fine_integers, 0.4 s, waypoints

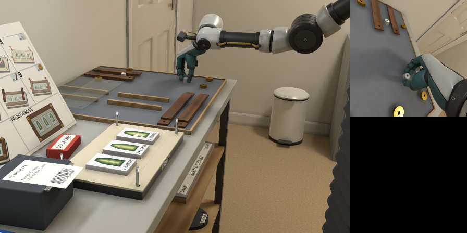R 604 -471 25, 0 0 -100, 64 -77 0, 20, tips 15 30 124, 23 65 126, 6 64 125, -10 40 66, -22 39 60. Base. Camera 490 1012 434, 9 -93 -35, -99 -11 3
60419,-47131,2533,29529,10711,8,1965,1510,2993,12437,2332,6538,12552,631,6378,12530,-971,4048,6616,-2155,3914,5996,0,0,0

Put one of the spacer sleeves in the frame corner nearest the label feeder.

60394,-47131,2542,29537,10715,13,0,1517,3349,12448,2338,5612,12578,631,5707,12537,-971,4049,6624,-2139,3915,6005,1,-12,0
